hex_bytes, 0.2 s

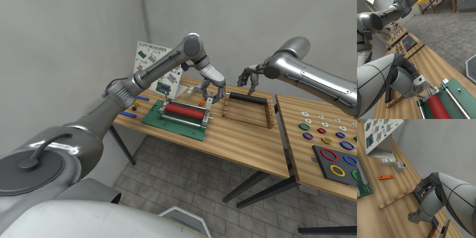R 339 358 543, 0 100 0, -16 0 99, 64, tips 12 11 134, 25 91 136, 7 91 136, -11 92 131. L 145 352 447, 1 100 0, -91 1 41, 18, tips 16 -32 134, 24 -67 135, 7 -66 135, -12 -65 131. Base. Camera 540, 0 73 68, 100 0 0

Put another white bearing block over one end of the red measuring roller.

8008008008008008006278008008008008008008008008008008008008087F483C800800800F8C800800800800800800800800800800800800800800800
